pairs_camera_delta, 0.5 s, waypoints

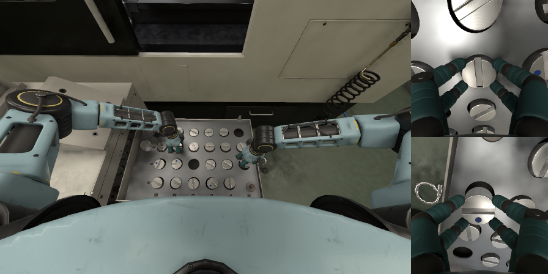R 193 109 638, 0 47 88, -95 27 -14, 35, tips 19 -27 131, 19 24 131, -19 21 130, -19 -24 131. L -146 47 718, 0 46 89, 7 -88 46, 33, tips 18 24 131, 19 -25 131, -19 -25 131, -19 23 131. Base. Head 0 62. Camera 698, 0 -47 -88

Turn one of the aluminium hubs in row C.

R: position x=+0 y=+18 z=+31 rotation rx=-0.1 ry=+7.8 rz=+14.8 grip=-15 thumb thumb_x=+0 thumb_y=+5 thumb_z=-1 index index_x=+0 index_y=-10 index_z=-2 middle middle_x=+0 middle_y=-9 middle_z=-3 ring ring_x=+0 ring_y=+12 ring_z=-3 | L: position x=+0 y=+0 z=+0 rotation rx=-0.3 ry=+0.3 rz=+0.5 grip=-15 thumb thumb_x=+0 thumb_y=-7 thumb_z=-2 index index_x=+0 index_y=+12 index_z=-3 middle middle_x=+0 middle_y=+10 middle_z=-2 ring ring_x=+0 ring_y=-11 ring_z=-3 | base forward=+0 left=+0 turn_left=+0.0
